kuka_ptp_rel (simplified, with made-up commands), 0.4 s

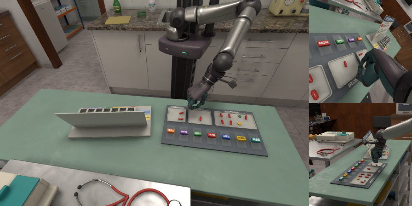R joints -99 79 -71 106 55 40 49, 432 269 853, 0 0 -100, 82 -57 0, 1, tips 17 34 106, 18 57 108, 6 43 69, -10 41 62, -21 40 55. Torso joints 706. Base. Camera 988 385 1414, -61 -38 -69, -50 87 -4

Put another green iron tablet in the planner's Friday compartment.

PTP_REL {A1 16.18, A2 -12.81, A3 9.86, A4 7.63, A5 6.93, A6 -19.12, A7 -27.45}
GRIP(0.6)
SET_torso({t1 -1.2})
